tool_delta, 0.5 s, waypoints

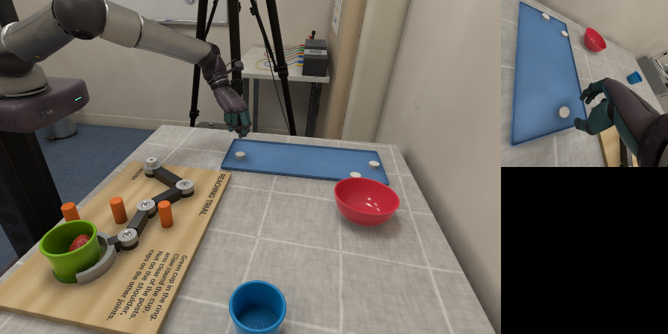R -37 394 866, -1 100 0, 68 0 -73, 39, tips 15 20 124, 24 74 126, 6 74 125, -10 40 66, -21 39 59. Base. Camera 498, 1 52 85, 100 -1 0

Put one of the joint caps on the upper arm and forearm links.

R511504582500501486501t500500500i500500500m500500500l500500500 B500500500
